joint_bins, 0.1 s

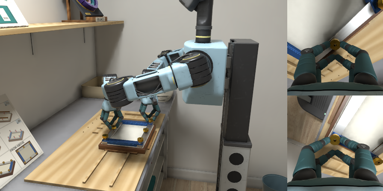R joints 70 52 -95 136 -114 85 -124, 300 -136 894, 0 0 -100, 87 50 0, 20, tips 18 -18 130, 19 18 131, -19 5 126, -19 -6 127. L joints 72 10 -87 80 -107 86 115, 464 -18 888, -1 0 -100, 71 71 -1, 19, tips 19 17 130, 19 -18 131, -19 -6 127, -19 6 126. Torso joints 735. Base. Camera 56 1144 1403, 20 -94 -29, -98 -21 0

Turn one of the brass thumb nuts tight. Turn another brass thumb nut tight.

123 129 131 130 126 130 175 11 128 126 129 128 130 129 128 130 129 128 125 129 130 128 125 131 131 127 85 11 128 129 129 128 126 129 128 126 129 128 130 129 128 128 128 128
